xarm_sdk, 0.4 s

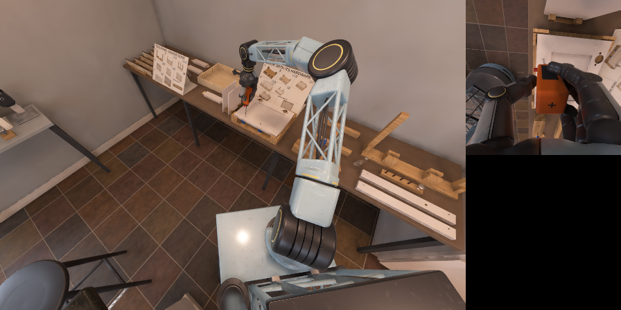R 898 -15 252, 4 -2 -100, 74 -68 5, 35, tips 0 -22 174, 30 16 177, 0 36 179, -30 1 176. Base. Head -8 56. Camera 11 194 922, 56 -7 -83, -13 -99 0
arm.set_servo_cartesian([897.6, -15.0, 251.9, 177.3, -0.9, 47.4])
arm.set_gripper_position(196)
arm.move_thumb(0.0, -22.0, 174.3)
arm.move_index(30.3, 15.7, 176.5)
arm.move_middle(0.0, 36.4, 178.6)
arm.move_ring(-30.3, 0.8, 175.8)
base.move(0.0, 0.0, 0.0)
head.move(-7.6, 55.9)

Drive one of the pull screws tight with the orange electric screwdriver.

arm.set_servo_cartesian([897.4, -15.8, 240.4, 177.3, -0.9, 47.4])
arm.set_gripper_position(112)
arm.move_thumb(0.0, 4.7, 161.6)
arm.move_index(30.3, 8.2, 173.3)
arm.move_middle(0.0, 4.3, 167.5)
arm.move_ring(-30.3, -1.4, 174.7)
